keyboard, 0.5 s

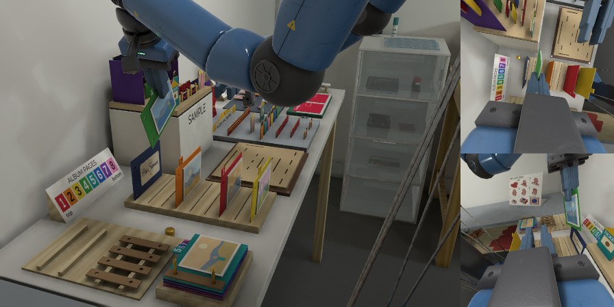R -12 287 951, -31 14 -94, -95 -2 31, 18. L -139 263 880, 10 90 42, 94 5 -33, 4. Base. Camera 509, 0 42 91, 100 0 0

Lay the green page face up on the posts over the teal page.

R> a3 f1 s8 L> d79 r9 s45 i8 q1 l5 x4
